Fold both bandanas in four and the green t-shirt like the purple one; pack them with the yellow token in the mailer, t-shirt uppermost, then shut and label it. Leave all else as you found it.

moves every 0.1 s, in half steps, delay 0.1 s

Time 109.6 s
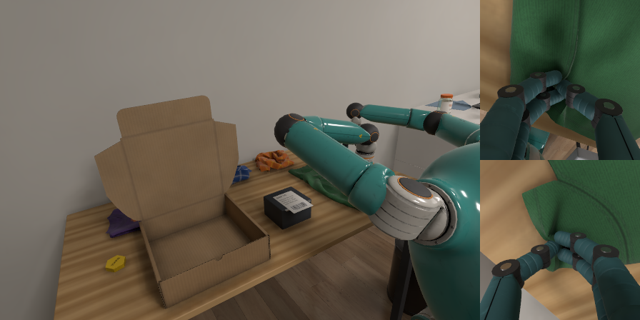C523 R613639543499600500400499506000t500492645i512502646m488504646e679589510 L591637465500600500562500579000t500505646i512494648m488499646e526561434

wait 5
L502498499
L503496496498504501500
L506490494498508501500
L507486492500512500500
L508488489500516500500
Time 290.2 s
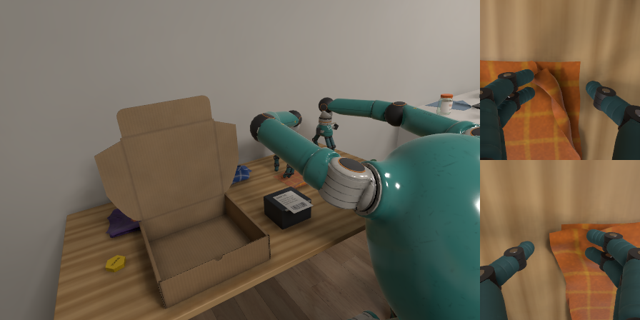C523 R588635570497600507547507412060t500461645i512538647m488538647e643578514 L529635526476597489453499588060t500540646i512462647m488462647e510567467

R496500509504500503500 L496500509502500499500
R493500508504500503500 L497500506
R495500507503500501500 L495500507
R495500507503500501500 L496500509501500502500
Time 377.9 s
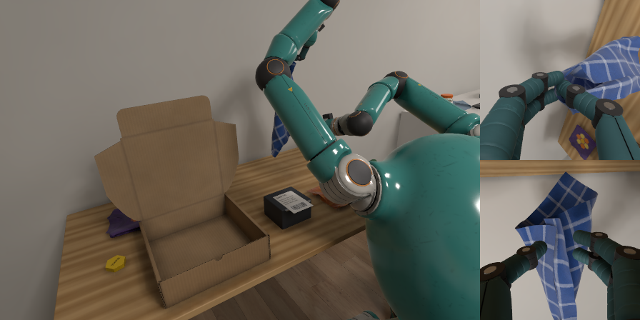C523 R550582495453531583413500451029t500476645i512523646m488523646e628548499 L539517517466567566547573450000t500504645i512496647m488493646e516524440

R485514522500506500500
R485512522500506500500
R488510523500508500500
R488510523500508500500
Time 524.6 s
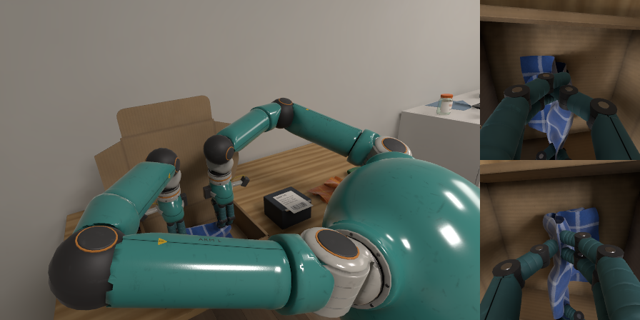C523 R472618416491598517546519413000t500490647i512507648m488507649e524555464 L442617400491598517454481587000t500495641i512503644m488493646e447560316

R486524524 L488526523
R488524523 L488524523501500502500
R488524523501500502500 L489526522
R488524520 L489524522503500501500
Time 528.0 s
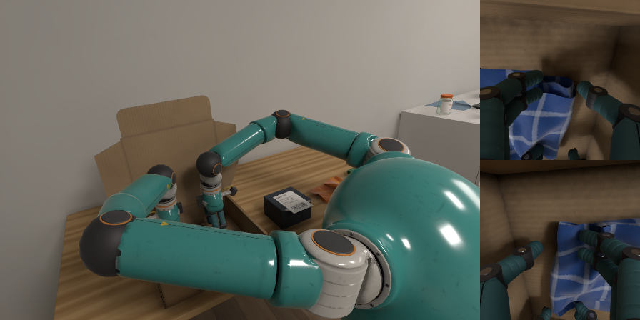C523 R463635434491598516546518413041t500471645i512530646m488528646e524567472 L433634418492598517454481587039t500529645i512473646m488472647e443567335

R499492503 L499492503
R501484502 L500484500
R500476500 L501476497
R501468497 L501470497
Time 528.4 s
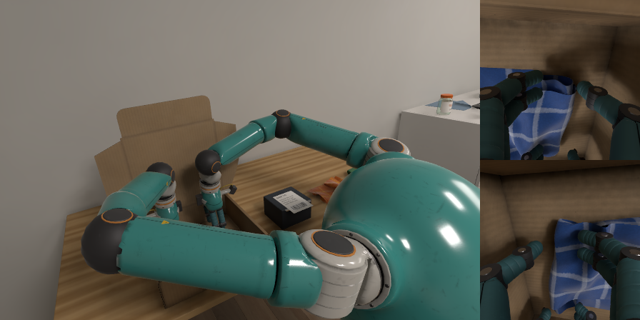C523 R463633434492598516546517413040t500471645i512529646m488528646e525566472 L432632418492598515454483587039t500529645i512473646m488472647e443566336

R503462496 L501462497
R504456495 L502456495e507476492
R505452493 L504452491
R506448490 L506448490
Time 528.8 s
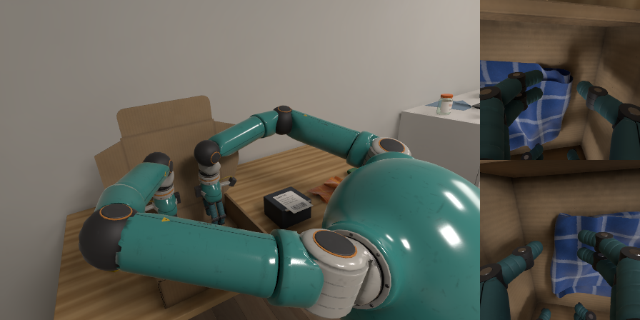C523 R463625434492598515546517413040t500471645i512528646m488528646e526562472 L433625418492598516454482587039t500529645i512473646m488472647e444563335

R507450487 L508448489
R507452487 L507452487
R507458487e507474492 L506458485
R507466487e504478491 L505466488
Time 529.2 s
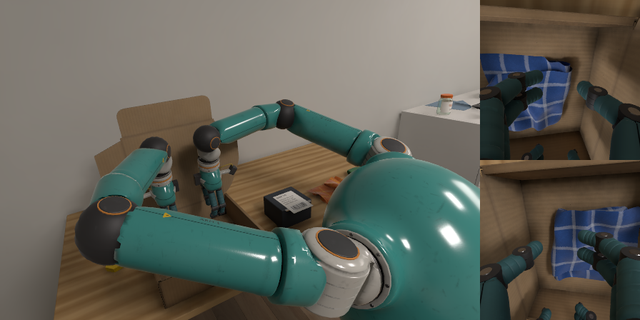C523 R464614431492598516546518413040t500471645i512528646m488528646e526557470 L434614415492598516454482587039t500529645i512473646m488472647e445559332

R503482494e501488493 L503482494
R501494497
L500500500
hold
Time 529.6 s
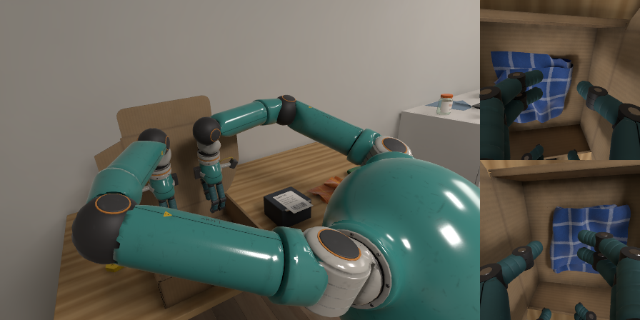C523 R465610430492598516546518413040t500471645i512528646m488528646e527554468 L435609413492598516454483587039t500529645i512473646m488472647e446557331

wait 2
R503498501500498500500 L499498498
R507494501 L495494496
R513486499499496498500 L493488492
R519478501499494498500 L491482489503500501500
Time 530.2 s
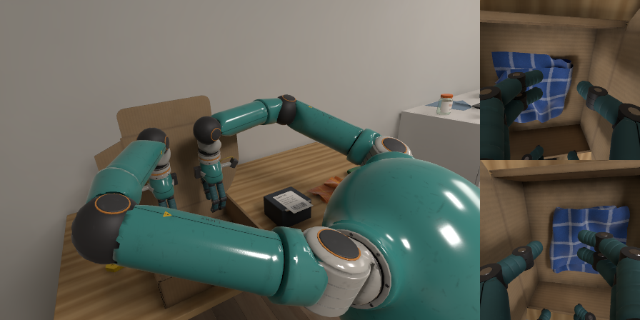C523 R466609430492598515547518413040t500471645i512528646m488528646e527554469 L434608413492598515454483587039t500529645i512473646m488472647e446557330

R526472502499490498500 L487476484
R534468504498488497500 L482472480501500502500
R538468506498488497500 L477472479501500502500
R539468508498488497500 L476474477504500503500
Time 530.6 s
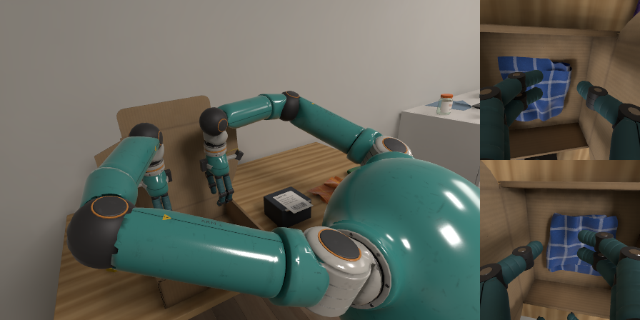C523 R472604430493599514553516416040t500471645i512528646m488528646e531551472 L432604410491598517454481587039t500529645i512473646m488472647e447556327

R543472511498488497500 L473480476
R545476511498486497500e533486527 L470484475501500502500
R547478515495486496500e534488529 L470488475501500502500
R548480517495486496500e534492529 L470490475503500501500
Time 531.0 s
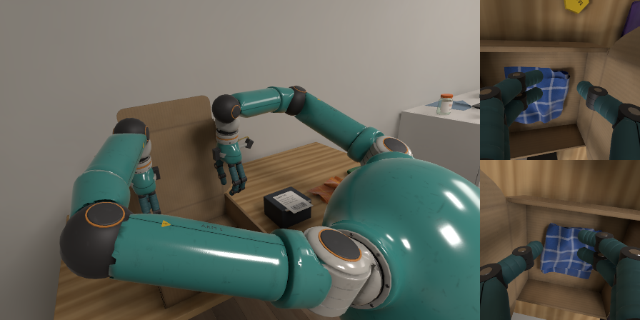C523 R481597432493599512561514422040t500471645i512528646m488528646e537548477 L426599405490598519454479586039t500529645i512473646m488472647e447556323

R548482517497486495500 L468492475503500501500
R549482518497486495500 L464494472504500503500
R550484520498486497500 L462494473
R550488520498484497500 L463494475
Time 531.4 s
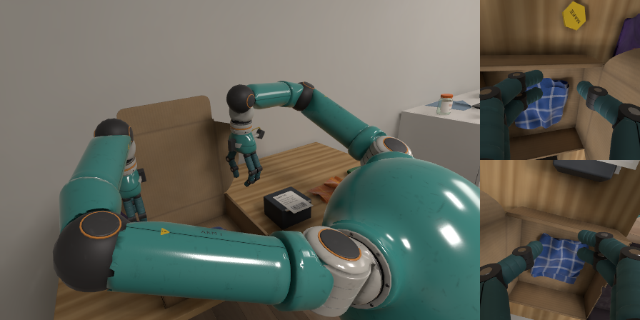C523 R491593436495600508569510428040t500471645i512528646m488528646e545547484 L419597399489597521454477586039t500529645i512473646m488472647e448556318

R550492520497484495500 L464496477501500502500
R549496523497486495500 L463498475504500503500e504498486
R548498521496486497500e545502528 L462500477
R550500520495486496500 L463500479504500503500
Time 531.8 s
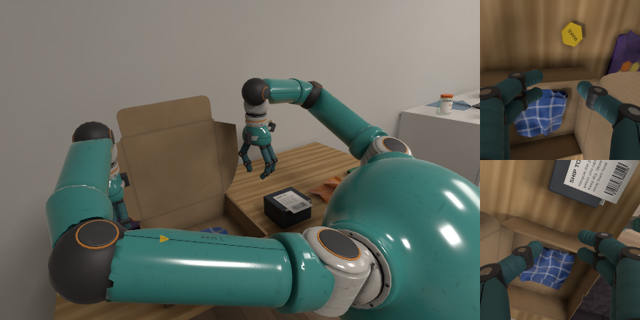C523 R502591440496600506577507436040t500471645i512528646m488528646e553548490 L411596394488597522455475586039t500529645i512473646m488472647e448557315

R548500521495486496500 L463506484504500503500
R548502524495486496500 L461512487504500503500
R547500522496486497500 L462514489504500503500
R546500520496486497500 L466514492
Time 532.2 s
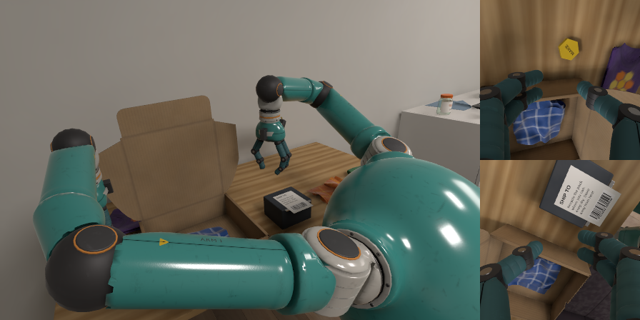C523 R513591444498600502583503445040t500471645i512528646m488528646e563550496 L403597390487596525455472585039t500529645i512473646m488472647e448558314

R538500518498490497500 L471514493503500501500
R528500514498492497500 L476512497
R518500508499494498500 L483510498501498502500
R510500506499496498500 L490506499501500502500
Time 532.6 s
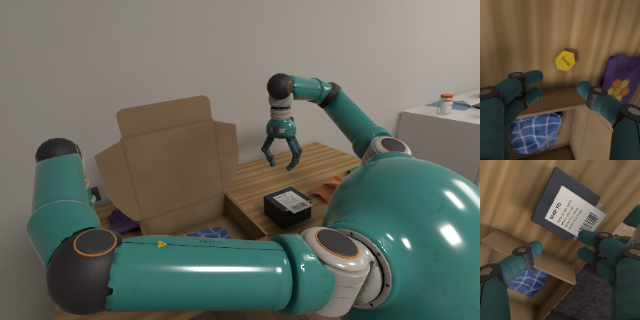C523 R521591448499600500588501452040t500471645i512528646m488528646e571552500 L396600388486595527455470584039t500529645i512473646m488472647e447560314

R505500504
hold
L500500500
hold
L500500500500498500500t500505500i500495500m500496500
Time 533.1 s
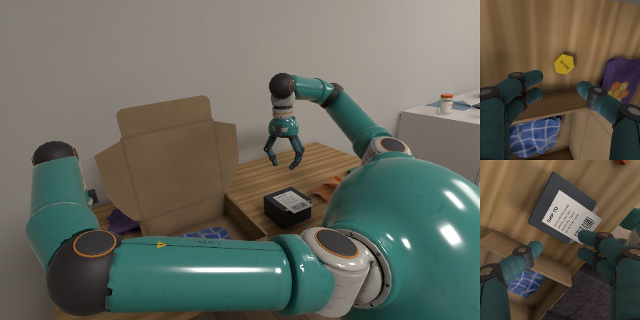C523 R522591449500600500588500453040t500471645i512528646m488528646e573553500 L395601388486595527456469584039t500529645i512473646m488472647e447560314

Lt500512500i500487500m500488500
L499502503500496500500
L500504504501492497500
L500508504502486495500t500503500
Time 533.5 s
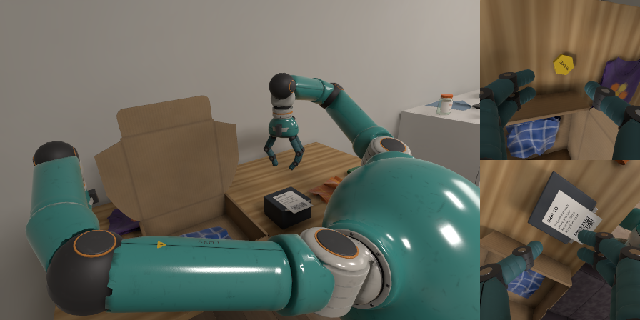C523 R522591449500600500588500453040t500471645i512528646m488528646e573553500 L395601389485595527454469583060t500539645i512462646m488462647e447560315

L498510505501482493500
L498512508501478493500
L499514510500474491500
L500514512501472490500
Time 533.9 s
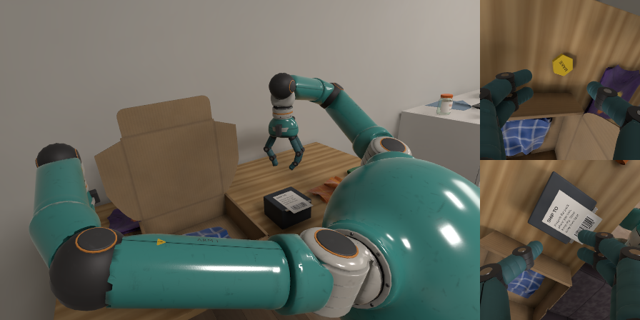C523 R522591449500600500588500453040t500471645i512528646m488528646e573553500 L394604390486596526440471575064t500541645i512460646m488460647e447561316

L500516512501472490500
L499518510501472490500
L497518511501472490500
L498516513501472490500
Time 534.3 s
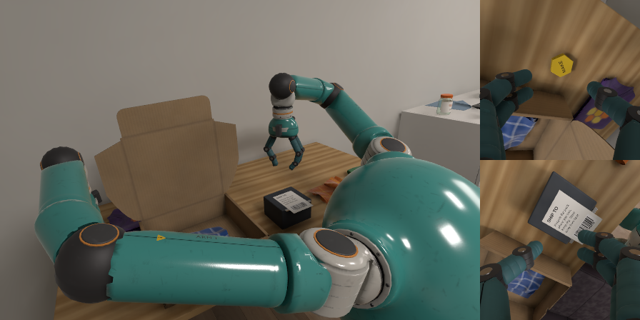C523 R522591449500600500588500453040t500471645i512528646m488528646e573553500 L394607392489596524424476561064t500541645i512460646m488460647e446562320

L500516512500472491500
L500518512500472491500
L498518513500470491500
L498516513500470491500
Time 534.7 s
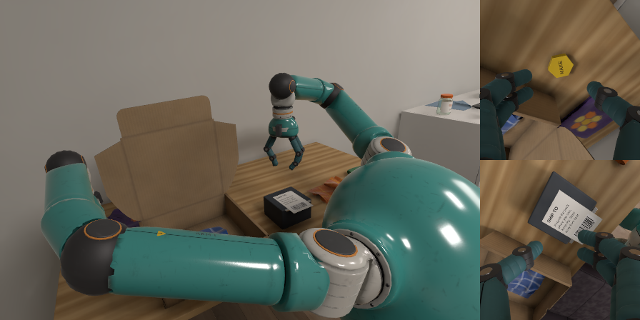C523 R522591449500600500588500453040t500471645i512528646m488528646e573553500 L394611395491597522411482543064t500541645i512460646m488460647e445563323

L500516512498472492500
L500516512498472492500
L500518512499472494500
L500518512499470494500e499498519
